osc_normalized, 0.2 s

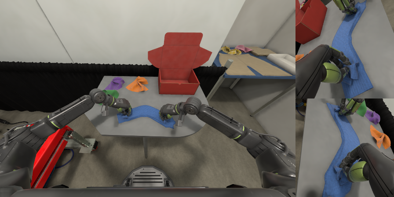R 421 -107 809, 0 0 -100, 55 84 0, 0, tips 11 51 119, 21 53 125, 5 58 126, -12 51 122, -28 52 109. L 462 145 810, -1 0 -100, -37 93 0, 0, tips 16 -50 120, 27 -59 125, 4 -57 124, -13 -53 122, -28 -54 109. Base. Head 0 48. Camera 101 0 1361, 67 0 -74, 0 -100 0

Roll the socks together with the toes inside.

[-0.002, 0.001, -0.028, 0.000, 0.000, 0.000, 1.00, 0.000, 0.000, 0.000, 0.000, 0.000, 0.000, 0.000, 0.000, 0.000, 0.000, 0.000, 0.000, 0.000, 0.000, 0.000, -0.003, 0.002, -0.023, 0.000, 0.000, 0.000, 1.00, 0.000, 0.000, 0.000, 0.000, 0.000, 0.000, 0.000, 0.000, 0.000, 0.000, 0.000, 0.000, 0.000, 0.000, 0.000, 0.000, 0.000, 0.000, 0.000, 0.000]
